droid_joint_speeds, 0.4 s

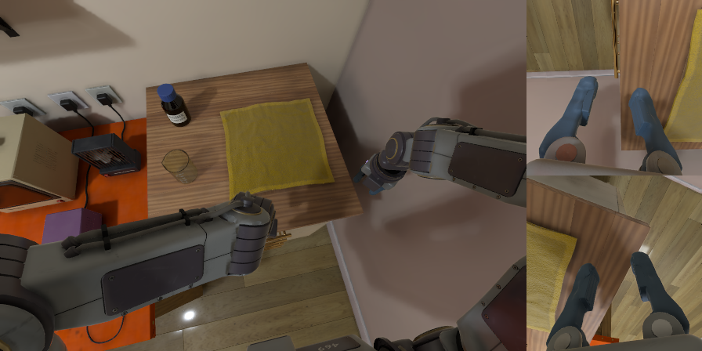R joints 150 9 -12 118 2 -31 39, 352 -308 252, 0 0 -100, -82 -57 0, 32. L joints 138 -4 60 112 41 -33 100, 288 -7 273, 0 0 -100, 95 -30 0, 32. Torso joints 528. Base. Camera 216 -12 786, 37 -8 -93, -20 -98 0

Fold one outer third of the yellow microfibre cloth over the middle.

[-0.06, 0.10, 0.03, 0.17, 0.08, 0.25, 0.50, 0.56, -0.25, -0.17, 0.07, 0.00, 0.08, 0.26, 0.81, 0.56, 0.000, 0.000, 0.000, 0.000]
